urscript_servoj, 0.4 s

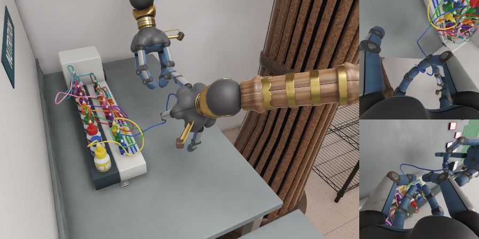R joints 68 60 -124 112 64 -40 18, 520 -89 1080, 13 59 -80, 81 40 43, 28, tips 0 -24 179, 24 0 179, 0 24 179, -24 0 179. L joints 63 55 -121 96 -80 43 14, 516 56 1051, -7 -75 -66, 100 -10 0, 6, tips 0 13 161, 116 0 177, 1 -13 160, -129 0 171. Torso joints 708. Base. Camera 861 629 1562, -40 -67 -63, -86 51 1
servoj([1.1807, 1.0481, -2.1659, 1.9558, 1.1220, -0.6985, 0.3090]) # right
rq_move(218) # right
set_thumb([0.000, -0.024, 0.179]) # right
set_index([0.024, 0.000, 0.179]) # right
set_middle([0.000, 0.024, 0.179]) # right
set_ring([-0.024, 0.000, 0.179]) # right
servoj([1.1052, 0.9545, -2.1079, 1.6738, -1.3912, 0.7455, 0.2381]) # left
rq_move(247) # left
set_thumb([0.000, 0.013, 0.161]) # left
set_index([0.116, 0.000, 0.177]) # left
set_middle([0.001, -0.013, 0.160]) # left
set_ring([-0.129, 0.000, 0.171]) # left
set_torso([0.708])
set_base([0.000, 0.000, 0.0000])

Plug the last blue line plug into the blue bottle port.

servoj([1.1091, 0.9371, -2.1463, 1.9308, 1.0374, -0.7069, 0.3642]) # right
set_ring([-0.025, -0.001, 0.179]) # right
servoj([1.0851, 0.9266, -2.1075, 1.6457, -1.3896, 0.7331, 0.2263]) # left
rq_move(255) # left
set_thumb([0.000, -0.004, 0.147]) # left
set_middle([0.000, 0.012, 0.138]) # left
set_ring([-0.128, 0.000, 0.172]) # left
set_base([0.000, 0.000, 0.0005])
